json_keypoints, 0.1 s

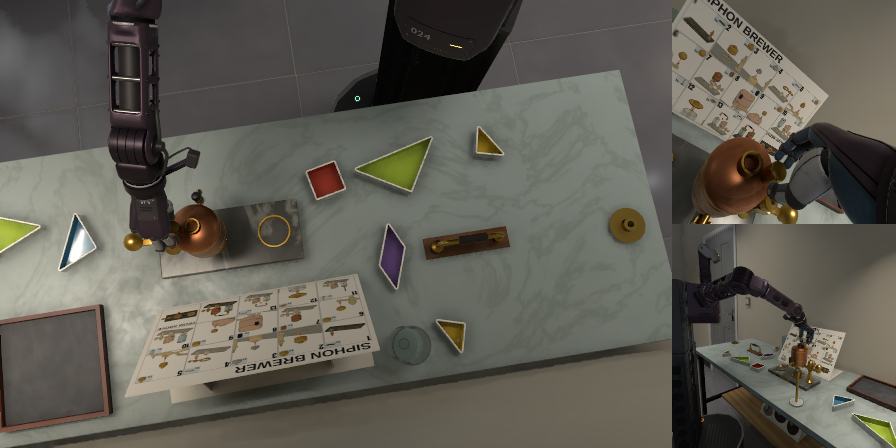R 569 -325 226, 0 0 -100, 94 33 0, 25, tips 11 20 104, 21 58 105, 4 58 105, -8 34 52, -18 34 46. Base. Camera 632 10 1266, -16 -6 -98, -36 93 0
{"arm": {"points": [569.0, -325.3, 346.5, 547.2, -332.5, 226.5, 589.9, -317.5, 226.4], "thumb": [10.8, 20.3, 104.2], "index": [21.4, 58.4, 105.5], "middle": [4.5, 57.8, 104.9], "ring": [-7.9, 34.0, 51.8], "little": [-17.8, 33.7, 46.3]}, "base": [0.0, 0.0, 0.000]}

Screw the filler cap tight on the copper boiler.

{"arm": {"points": [569.2, -324.7, 346.5, 546.0, -332.5, 226.6, 591.4, -316.4, 226.5], "thumb": [12.7, 19.0, 104.2], "index": [20.7, 60.0, 105.5], "middle": [4.9, 59.5, 105.4], "ring": [-7.9, 33.5, 53.7], "little": [-17.7, 33.7, 48.0]}}
